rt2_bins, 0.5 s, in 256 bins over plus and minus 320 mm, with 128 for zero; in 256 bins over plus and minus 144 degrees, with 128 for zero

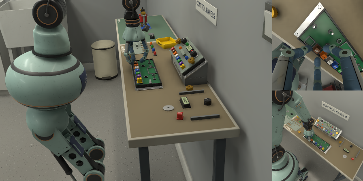R 303 -14 43, 0 0 -100, 27 -96 0, 34, tips 0 -25 146, 21 12 146, -22 12 146. Base. Camera 231 -1361 542, 4 90 -43, 99 -8 -7

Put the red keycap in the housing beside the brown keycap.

0 136 94 140 128 128 133 169 128 128 128 128 128 128 128 128 128 128 128 128
